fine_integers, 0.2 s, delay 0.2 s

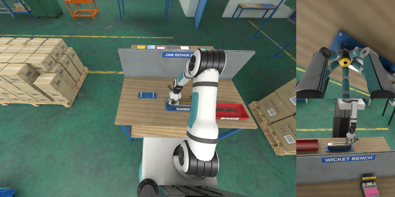R 562 -31 94, 0 0 -100, -38 -92 0, 36, tips 0 -25 147, 25 -8 146, 16 22 146, -16 21 147, -25 -8 147. Base. Camera 14 189 944, 56 1 -83, 3 -100 0
56175,-3072,9429,30792,-6159,-27,3596,0,-2503,14668,2547,-804,14639,1556,2154,14638,-1550,2129,14674,-2525,-817,14684,0,0,0

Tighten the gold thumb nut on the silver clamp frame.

56147,-3088,9354,30532,-7276,-54,1010,0,-1566,14528,1407,-460,14471,863,1194,14473,-824,1156,14466,-1516,-483,14463,-11,-2,1
